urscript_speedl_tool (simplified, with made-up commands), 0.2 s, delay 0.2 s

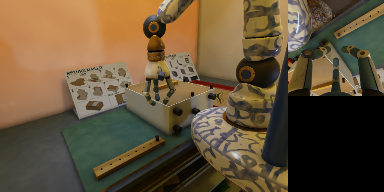R 38 231 554, 1 100 1, -90 1 43, 33, tips 0 -24 146, 21 12 146, -22 12 146. Base. Camera 434, -3 35 93, 100 7 0

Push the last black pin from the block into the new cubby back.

speedl(in_tool([0.005, 0.003, 0.226, 0.00, 0.00, 0.00]), a=5)
rq_move(195)
set_thumb([0.000, 0.000, 0.000])
set_index([0.000, 0.000, 0.000])
set_middle([0.000, 0.000, 0.000])
set_base([0.000, 0.000, 0.00])
